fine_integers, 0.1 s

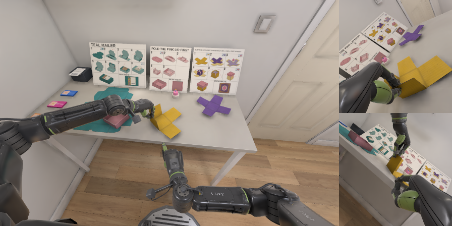R 375 45 782, 52 16 -84, 81 23 54, 0, tips 33 78 94, 28 109 121, 6 40 64, -10 37 59, -22 37 54. L 541 155 879, 18 -13 -97, -77 59 -23, 0, tips 15 -41 124, 24 -50 126, 8 -52 125, -10 -42 56, -22 -42 51. Base. Head 6 46. Camera 102 10 1372, 69 7 -72, 10 -99 0
37489,4538,78211,16473,21799,6507,0,3307,7761,9407,2850,10949,12145,573,4044,6379,-1011,3729,5857,-2202,3748,5434,54061,15462,87946,-13384,27064,-3042,0,1483,-4112,12384,2353,-5018,12560,804,-5217,12460,-1005,-4248,5612,-2190,-4204,5088,0,0,0,1030,8027

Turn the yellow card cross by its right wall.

37480,4530,78195,16459,21805,6518,0,3329,7832,9473,2847,10933,12144,573,4047,6371,-1016,3733,5834,-2189,3746,5471,55232,16073,87984,-10805,28373,-3366,0,2071,-7498,10491,1804,-3221,11713,484,-3686,11537,-1016,-4269,5597,-2136,-4164,5113,-1,-2,2,1024,8028
